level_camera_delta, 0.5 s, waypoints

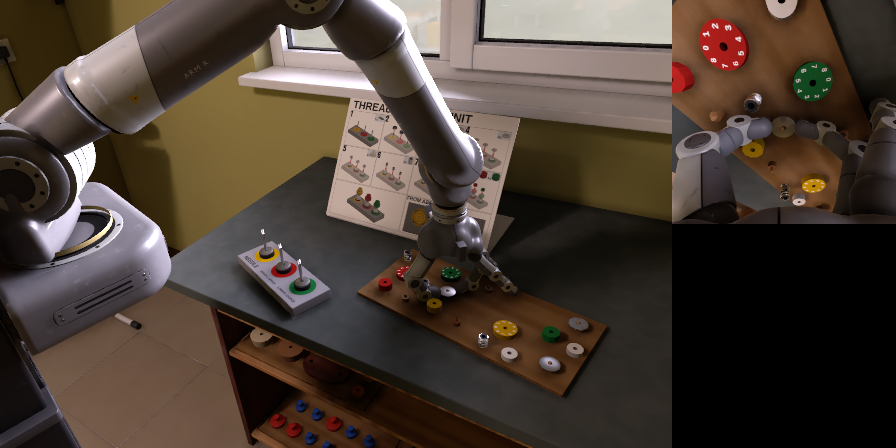R 161 634 763, 1 100 0, 98 -1 17, 26, tips 0 -27 158, 30 112 166, 0 23 160, -30 117 163. Camera 1406, -5 51 86, 100 9 0

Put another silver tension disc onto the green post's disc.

R500497500500500501485t500502499i500498501m500497499r500499501
